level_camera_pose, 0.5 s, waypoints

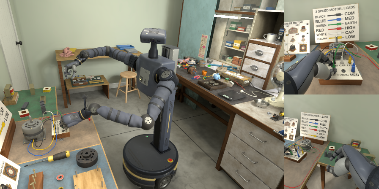R -512 507 1290, 7 82 -57, -91 -18 -37, 8, tips 15 30 124, 15 63 125, 6 43 74, -10 40 66, -22 39 59. L -441 665 921, -58 78 26, 69 29 66, 0, tips 20 -38 124, 16 -58 127, 7 -45 63, -10 -43 56, -22 -42 51. Base. Camera 722, 2 43 90, 100 -4 0
R372627572507582443409482463008t500500500i500500500m500500500r500500500l500500500 L390666480442578526569529566000t500500500i500500500m500500500r500500500l500500500 B500500500

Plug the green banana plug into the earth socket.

Rt501500500r500501500 L390667480442578526569529566005t500505500i500495500r499500500
